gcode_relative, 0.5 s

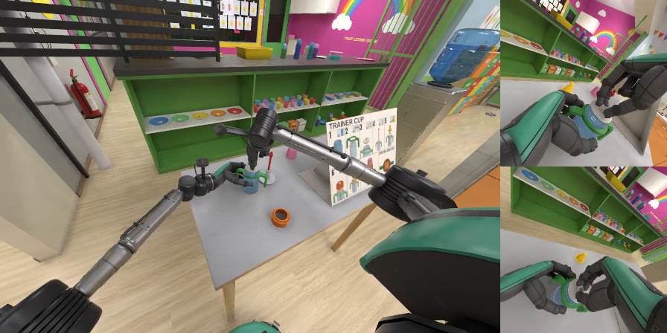R 521 -267 125, -1 0 -100, 86 -50 -1, 7, tips 15 36 124, 24 58 125, 6 58 125, -10 43 56, -22 42 51. L 526 -261 65, -42 -86 -29, -90 44 -1, 55, tips 16 -10 125, 22 -80 126, 4 -80 125, -12 -78 122, -27 -75 109. Base. Head -27 33. Camera 141 -40 489, 66 -38 -65, -45 -89 6

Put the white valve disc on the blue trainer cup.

T1 G91 G1 X0.1 Y0.0 Z2.6 A0.0 B0.0 C0.5 S0.0
T2 G91 G1 X0.7 Y-0.1 Z2.7 A-0.3 B-0.1 C0.1 S39.9
